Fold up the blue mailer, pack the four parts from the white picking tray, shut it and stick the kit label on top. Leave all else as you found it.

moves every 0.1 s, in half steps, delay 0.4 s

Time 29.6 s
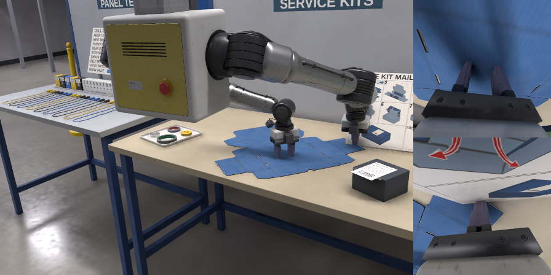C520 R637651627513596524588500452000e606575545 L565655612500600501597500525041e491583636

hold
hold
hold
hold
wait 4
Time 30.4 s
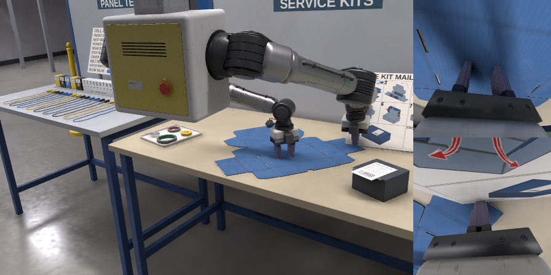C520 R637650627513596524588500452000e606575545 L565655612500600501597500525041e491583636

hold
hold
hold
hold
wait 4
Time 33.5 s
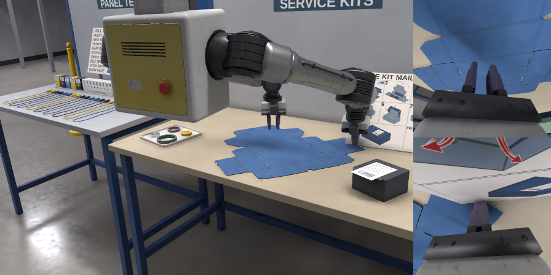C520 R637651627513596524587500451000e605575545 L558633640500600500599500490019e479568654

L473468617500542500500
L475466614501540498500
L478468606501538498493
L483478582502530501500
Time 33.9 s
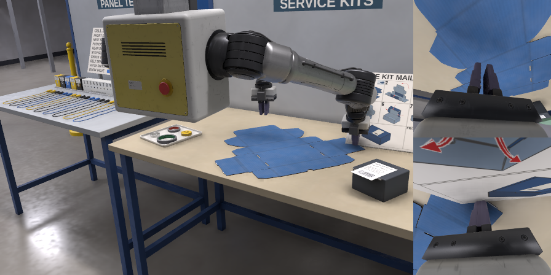C520 R637651627513596524587500451000e605575545 L552625667500600500591500459007e473562660

L490486552502520501500
L495494526502512501500
L499498508
hold
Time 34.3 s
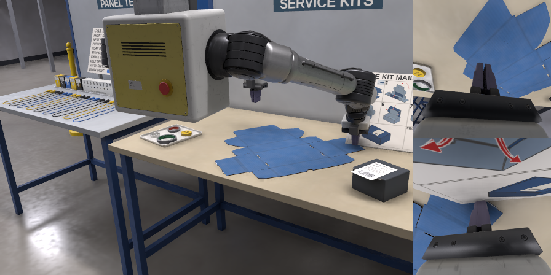C520 R637651627513596524587500451000e605575545 L547618692501600499575499434000e472558661

hold
hold
hold
hold
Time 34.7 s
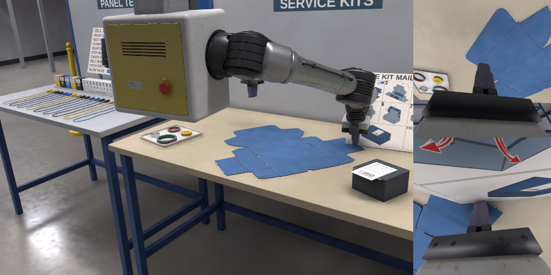C520 R637651627513596524587500451000e605575545 L545616699500600500568500426000e475557660

L503500499
hold
hold
hold
L500502500
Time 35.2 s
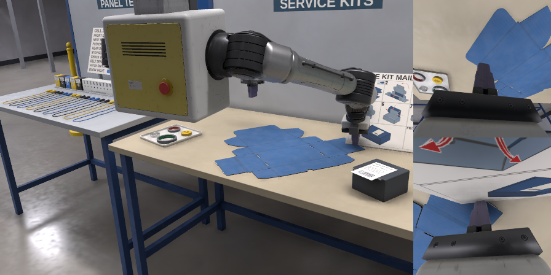C520 R637651627513596524587500451000e605576545 L545616699500600500568500427000e475557660

L500504500
R500498500e505498498 L500510500e499506502
Re509502495 L500516500e499512502
Re508508493 L500520500e499520502
Re509512491 L500524500e500526500
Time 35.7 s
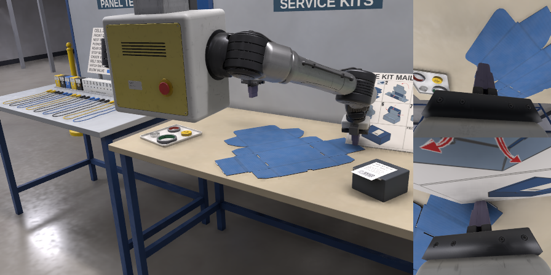C520 R637651627513596524587500451000e605576545 L545616699500600500568500427000e475557659

Re509514491 L498532499e500532500
Re509516491 L500536500e500536500
Re511518490 L500538500e500538500
Re511520490 L500540500e499540502
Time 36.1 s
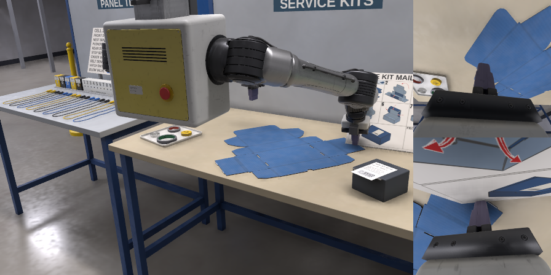C520 R637651627513596524587500451000e607576544 L545620699500600500568500427000e475560660

Re509520489 L500540500e499540502
Re509522491 L500542500e500542500
Re509522491 L500540500e500542500
Re508520493 L500538500e500540500
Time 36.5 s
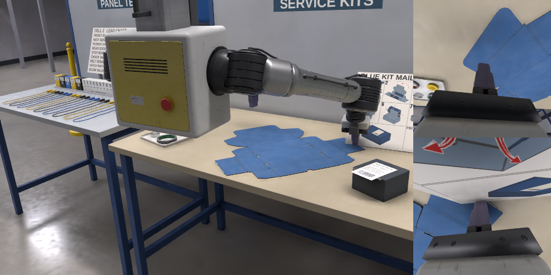C520 R637651627514596524587500451000e609580542 L545628699500600500568500427000e475567659

Re505518494 L500534500e500536500
Re504516495 L500532500e500532500
R502502501e504516495 L500528500e500526500
Re503514497 L500522500e500522500
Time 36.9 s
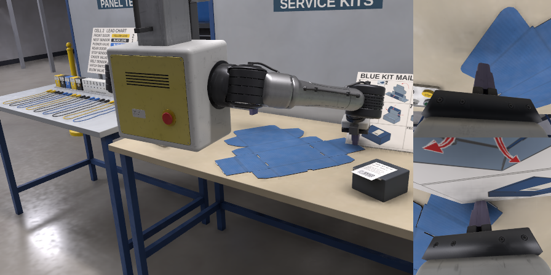C520 R637651627514596524587500451000e611585540 L545637699500600500568500427000e475576660

L500516500e500516500
L500512500
hold
hold
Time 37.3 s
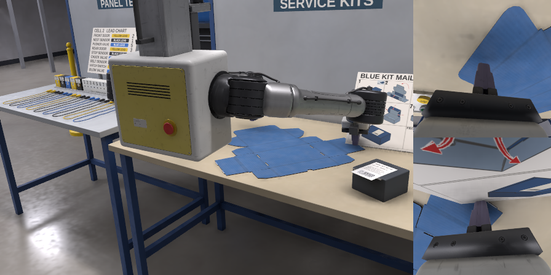C520 R637651627513596524587500451000e612588539 L545644699500600500568500427000e475584660

hold
hold
R497502501 B500500499
R495502506500498500500 B501500497
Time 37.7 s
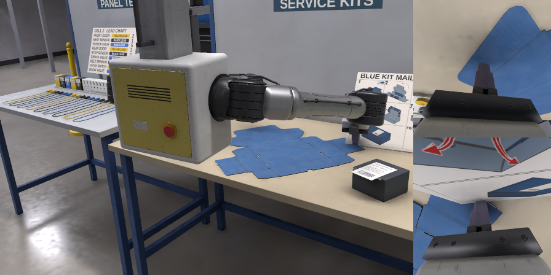C520 R638651627513596524587500451000e612589538 L545646699500600500568500427000e475586660

R492500512 B501500495
R491500516500496500500 B501500493
R489500519 B501500492
R486502522500496500500 B502500490
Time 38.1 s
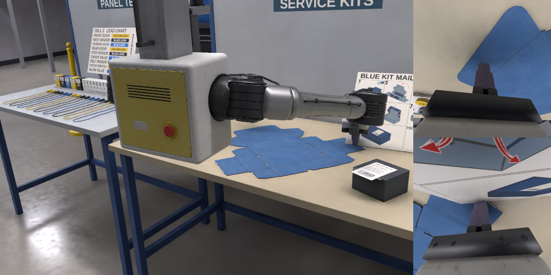C520 R637651627513596524587500451000e612589538 L546646699500600500568500426000e475586660

R482500525500494500500 B502500488
R481500529500494500500 B502500486
R477500531500494500500 B502500485
R475502535500494500500 B502500483
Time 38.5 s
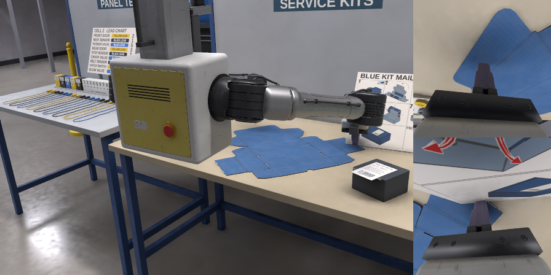C520 R637651627513596524587500452000e612590539 L549646697500600500566500425000e478586660

R474500539500494500500 B503500482
R471500540500492500500 B503500481
R470500543500490500500 B503500480
R470500543500492500500 B503500479
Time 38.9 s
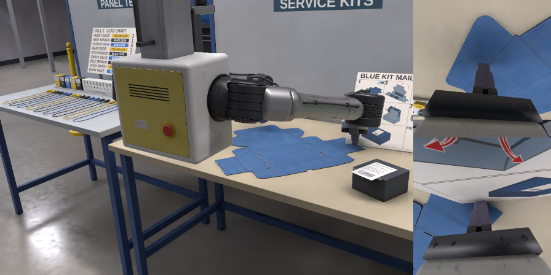C520 R637651627513596524588500452000e610590539 L557646695500600500563500422000e483586660

R469500545500492500500 B504500478
R468500547500490500500e485496539 B504500477
R467500549500490500500 B504500476
R467500549500490500500 B504501476
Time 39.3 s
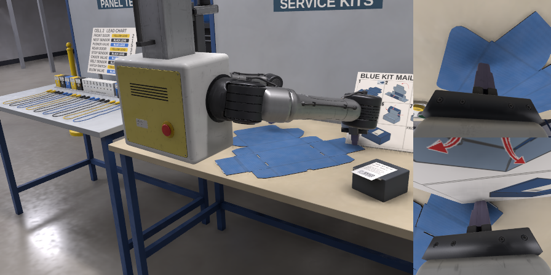C520 R637651627513596524588500452000e608591539 L567646690500600500558500419000e491586660

R465500548500490500500 B503501476
R462502551502490501500 B503500477
R465502548500492500500 B504500477
R468500547500492500500 B504501476
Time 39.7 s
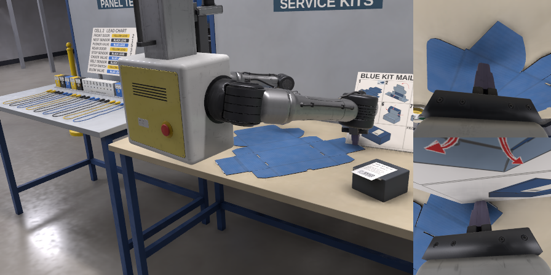C520 R638651627513596524588500452000e606591540 L579646684500600500552500415000e501586660

R467498549500490500500 B504501476
R465500548500490500500 B504500477
R470502543500492500500 B503500478
R470502541500492500500e481496537 B503501479
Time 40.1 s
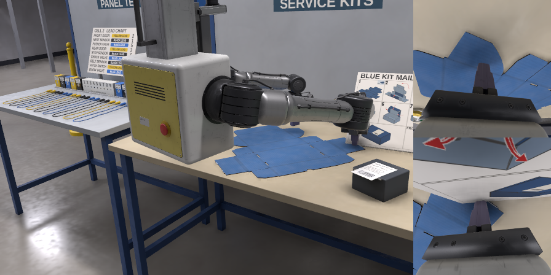C520 R637651628513596524588500452000e603592541 L590646677500600500546500411000e510586659

R470502541500492500500e481494537 B503501480
R473498540501492498500 B503501480
R477498536501492498500 B503501481
R477500531500494500500 B503501483
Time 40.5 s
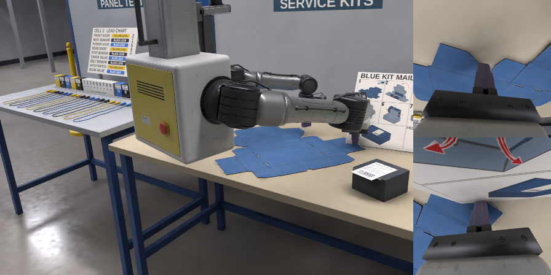C520 R638651627513596524588500452000e599593543 L600646670500600500539500408000e519586657

R478500530500494500500 B502501485
R480500530500494500500 B502500486
R482500525500496500500 B502500488
R487500518500496500500 B501501490
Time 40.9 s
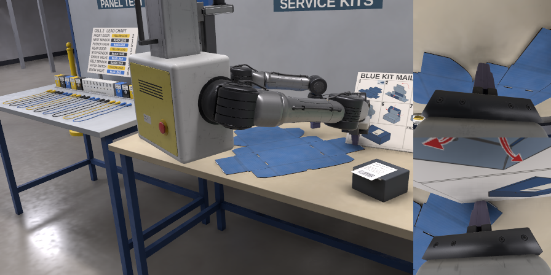C520 R638651627513596524588500452000e597592544 L608646664500600500534500406000e527586655

R487500518500496500500 B501501491
R488502517 B501500493
R493500510500498500500 B501500495
B500500497
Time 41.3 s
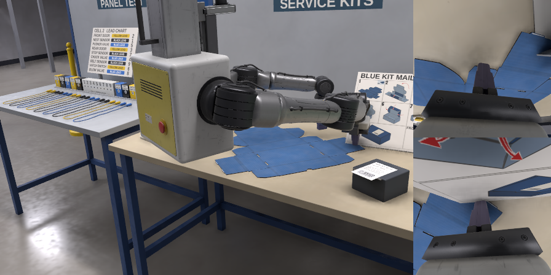C520 R638651627514596524587500452000e594593545 L613646659500600500530500405000e532586654

R498500504
hold
hold
hold
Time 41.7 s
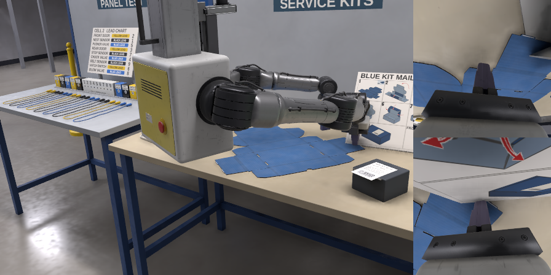C520 R637651627513596524588500452000e592593546 L616646657500600500528500404000e535586653

hold
hold
hold
L501516498
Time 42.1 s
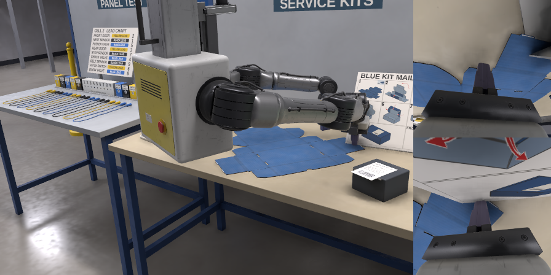C520 R637651628513596524588500452000e592593546 L615646657500600500528500404000e535586653

L503530497500502500500
L502536495
L502532496
L499526497
L496516498
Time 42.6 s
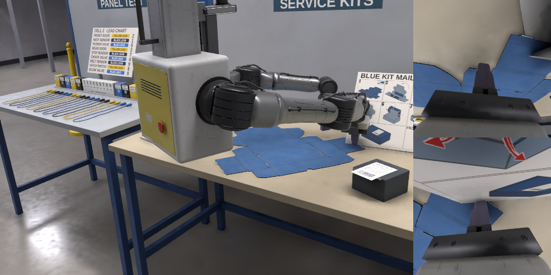C520 R637651628513596524588500452000e592593546 L616647656500600500528500404000e535587652

L494508499
L490504498
L489502495500498500500
L489500495498494499500
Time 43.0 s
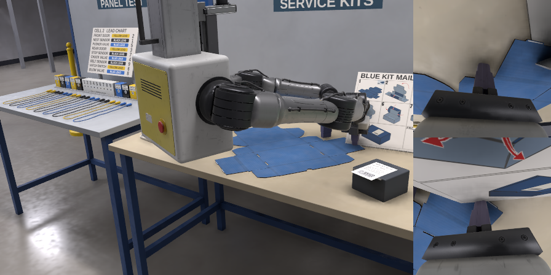C520 R637651628513596524588500452000e592593546 L616654655500600500527500404000e536591649

L490500493498492499500
L487502490499490502500
L484504486499488502500
L481504483499486502500
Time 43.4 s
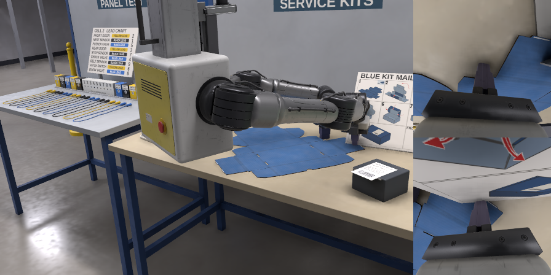C520 R637651628513596524588500452000e592593546 L614655655500600500528500404000e534591652

L480504480498486504500
L480506480498486504500
L480506476497486503500
L477506472496486505500
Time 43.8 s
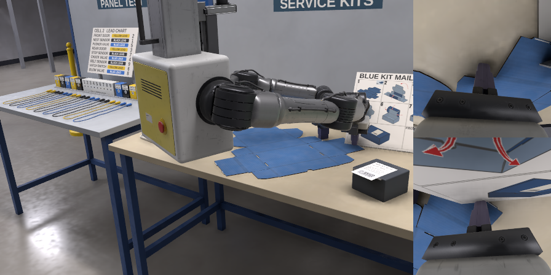C520 R637651627513596524588500452000e593593545 L613655654501600501535500406000e532591655

L478506470495488506500
L478508470495492506500e498498505
L482508472495496506500
hold
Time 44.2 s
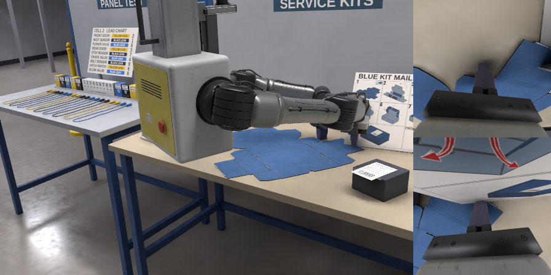C520 R636651626512597523588501453000e593593544 L611655652503600502545500411000e530591658

hold
hold
hold
hold
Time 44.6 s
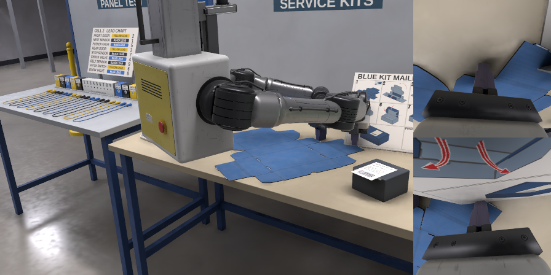C520 R636650625511597522588501452000e594592544 L610655651503600503551501414000e529590660

hold
hold
L489504482
hold
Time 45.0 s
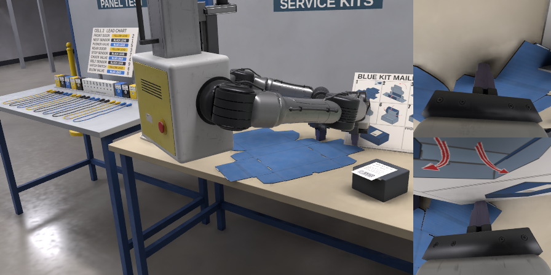C520 R636650625512597522588500452000e594592544 L609655650503600503551501414000e529590660

hold
hold
hold
hold
